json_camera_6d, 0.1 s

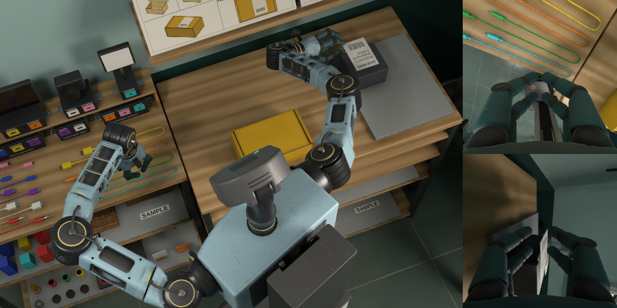R 341 -357 1967, 91 -24 34, 16 -55 -82, 23, tips 18 -19 131, 19 20 131, -19 20 131, -19 -20 131. L -275 39 1759, 5 37 93, 74 -64 22, 5, tips 19 10 131, 19 -11 131, -19 -11 131, -19 10 131. Base. Camera 2504, -8 -47 -88
{"right": {"position": [0.341, -0.357, 1.967], "rotation": [-0.388, -0.800, 0.458, 0.164, -0.549, -0.820], "gripper": 0.023, "thumb": [0.018, -0.019, 0.131], "index": [0.019, 0.020, 0.131], "middle": [-0.019, 0.020, 0.131], "ring": [-0.019, -0.020, 0.131]}, "left": {"position": [-0.275, 0.039, 1.759], "rotation": [-0.676, -0.670, 0.308, 0.735, -0.642, 0.219], "gripper": 0.005, "thumb": [0.019, 0.010, 0.131], "index": [0.019, -0.011, 0.131], "middle": [-0.019, -0.011, 0.131], "ring": [-0.019, 0.010, 0.131]}, "base": [0.000, 0.000, 0.000]}

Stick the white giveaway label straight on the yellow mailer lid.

{"right": {"position": [0.365, -0.367, 1.969], "rotation": [-0.343, -0.817, 0.463, 0.166, -0.538, -0.827], "gripper": 0.015, "thumb": [0.018, -0.016, 0.131], "index": [0.019, 0.015, 0.131], "middle": [-0.019, 0.015, 0.131], "ring": [-0.019, -0.016, 0.130]}, "left": {"position": [-0.275, 0.039, 1.759], "rotation": [-0.676, -0.670, 0.308, 0.735, -0.641, 0.219], "gripper": 0.004, "thumb": [0.019, 0.010, 0.130], "index": [0.019, -0.011, 0.131], "middle": [-0.019, -0.011, 0.131], "ring": [-0.019, 0.011, 0.131]}, "base": [0.000, 0.000, 0.000]}
